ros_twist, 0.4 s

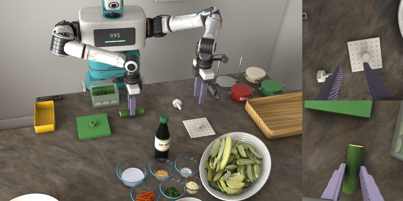R 427 43 29, 0 0 -100, -100 -7 0, 33. L 521 332 142, 0 0 -100, 100 6 0, 50. Base. Camera 1623 -128 1022, -77 17 -61, 19 98 3

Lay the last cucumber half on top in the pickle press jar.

right_twist: {linear: {x: -0.092, y: -0.081, z: 0.156}, angular: {x: 0.00, y: 0.00, z: 0.00}}
right_gripper: {position: 0.030}
left_twist: {linear: {x: 0.000, y: 0.000, z: 0.000}, angular: {x: 0.00, y: 0.00, z: 0.00}}
left_gripper: {position: 0.050}
cmd_vel: {linear: {x: 0.000, y: 0.000}, angular: {z: 0.000}}
